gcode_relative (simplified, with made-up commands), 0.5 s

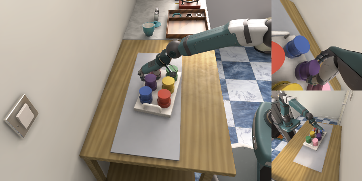R 674 -23 102, 9 -26 -96, 95 31 0, 54, tips 15 10 125, 22 79 125, 3 80 125. Base. Camera 400 683 806, 32 -62 -72, -92 -37 -10

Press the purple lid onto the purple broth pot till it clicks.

G91 G1 X0.0 Y0.0 Z0.0 A0.0 B0.0 C0.0 S76.7
M100 (thumb) -2.0 -43.5 6.0
M100 (index) 1.2 33.7 4.4
M100 (middle) -0.9 24.8 2.8
